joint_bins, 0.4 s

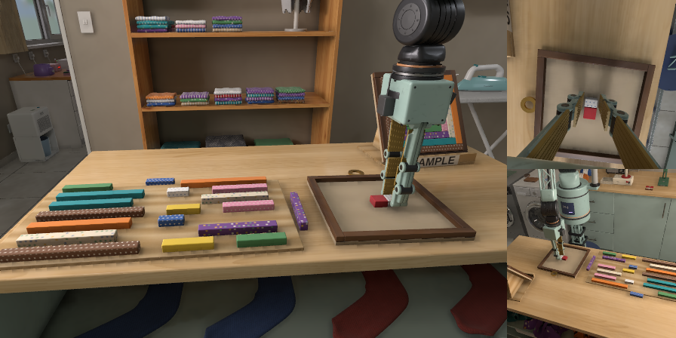R joints -16 47 112 0 21 -71, 716 202 41, 0 0 -100, -100 4 0, 37. Torso joints 223. Base. Camera 105 560 371, 91 -7 -40, -8 -100 0

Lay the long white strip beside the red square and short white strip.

117 123 117 128 146 165 86 128 128 128 128
